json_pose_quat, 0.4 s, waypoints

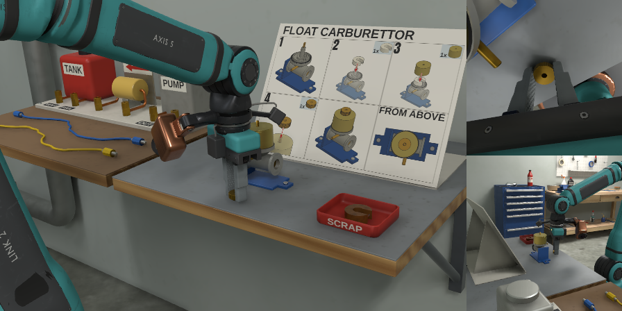R 434 63 815, 0 0 -100, -21 -98 0, 25. Camera -188 -653 1231, 62 71 -34, 74 -67 -6
{"arm": {"position": [0.434, 0.063, 0.815], "rotation": [0.000, -0.995, 0.104, 0.002], "gripper": 0.025}}

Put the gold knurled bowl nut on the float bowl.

{"arm": {"position": [0.439, 0.065, 0.928], "rotation": [-0.001, -0.989, 0.149, -0.001], "gripper": 0.020}}
